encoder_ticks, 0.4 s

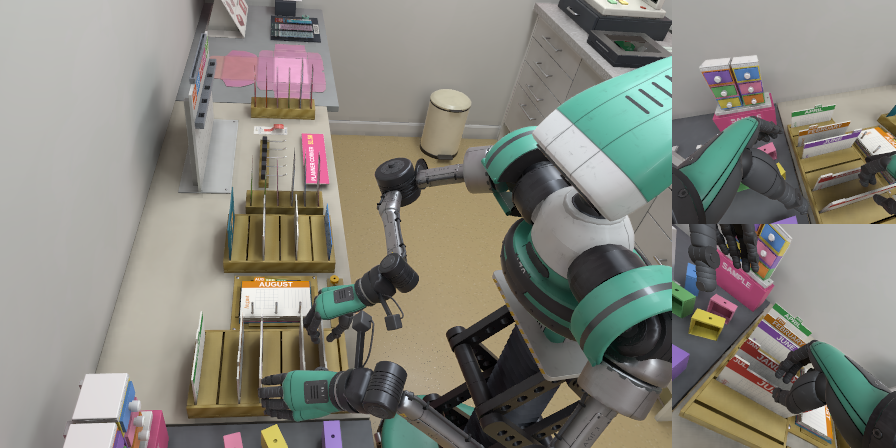R joints 63 32 -78 116 19 -91 82, 476 -33 98, 15 -2 -99, 98 -9 15, 13, tips 15 33 125, 23 61 125, 6 61 125, -10 40 66, -21 39 59. L joints 31 24 -14 107 44 -77 37, 547 114 171, 0 -56 -83, -100 0 -1, 96, tips 15 12 123, 21 -106 124, 4 -106 125, -13 -107 122, -28 -104 102. Torso joints 300. Base. Camera 640 632 1001, -18 -73 -65, -98 16 9
2761,2414,1164,3372,2260,1009,2976,13,15,33,125,23,61,125,6,61,125,-10,40,66,-21,39,59,2399,2321,1892,3270,2549,1166,2472,96,15,12,123,21,-106,124,4,-106,125,-13,-107,122,-28,-104,102,300,0,0,2048

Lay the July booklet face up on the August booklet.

2734,2415,1146,3352,2225,1039,2988,0,15,42,125,23,55,125,6,53,125,-10,40,66,-21,39,59,2398,2321,1892,3270,2549,1166,2472,96,15,12,123,21,-106,124,4,-106,125,-13,-107,122,-28,-104,102,300,0,0,2048
